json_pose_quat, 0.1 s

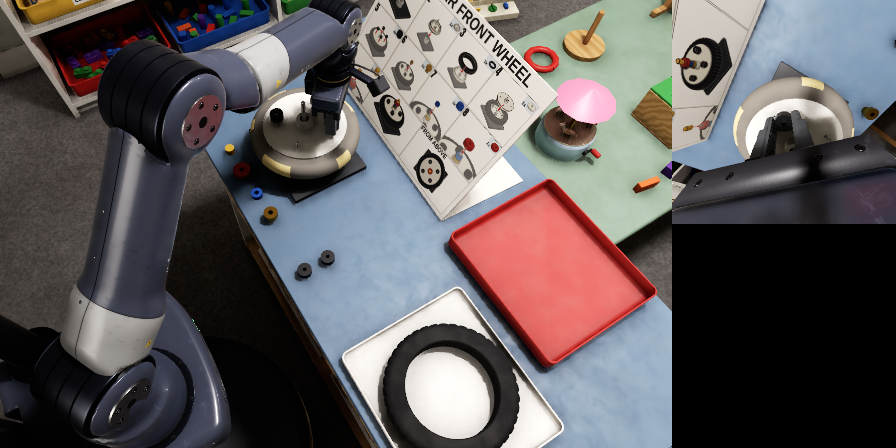R 557 260 105, 0 0 -100, -69 -72 0, 24. Base. Camera 249 -266 843, 24 41 -88, 86 -51 0
{"arm": {"position": [0.557, 0.260, 0.105], "rotation": [0.001, 0.928, -0.373, -0.001], "gripper": 0.024}, "base": [0.000, 0.000, 0.000]}

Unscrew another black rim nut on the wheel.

{"arm": {"position": [0.556, 0.260, 0.105], "rotation": [-0.001, 0.992, -0.125, -0.005], "gripper": 0.000}}
